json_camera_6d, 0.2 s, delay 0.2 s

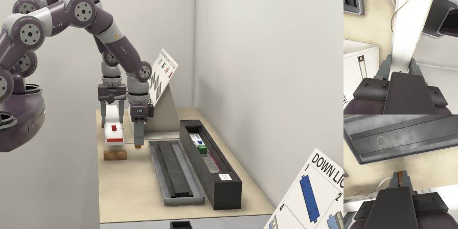R -104 82 1732, -1 97 25, 12 25 -96, 13. L -206 17 1912, -2 97 26, -99 2 -14, 49. Base. Camera 1430, 1 -97 -25
{"right": {"position": [-0.104, 0.082, 1.732], "rotation": [0.992, -0.017, 0.122, 0.122, 0.248, -0.961], "gripper": 0.013}, "left": {"position": [-0.206, 0.017, 1.912], "rotation": [0.139, 0.259, -0.956, -0.990, 0.019, -0.139], "gripper": 0.049}, "base": [0.000, 0.000, 0.000]}

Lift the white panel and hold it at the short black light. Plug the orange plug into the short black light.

{"right": {"position": [-0.104, 0.079, 1.731], "rotation": [0.992, -0.016, 0.122, 0.122, 0.248, -0.961], "gripper": 0.000}, "left": {"position": [-0.206, 0.013, 1.911], "rotation": [0.139, 0.259, -0.956, -0.990, 0.019, -0.139], "gripper": 0.039}, "base": [0.000, 0.000, 0.000]}
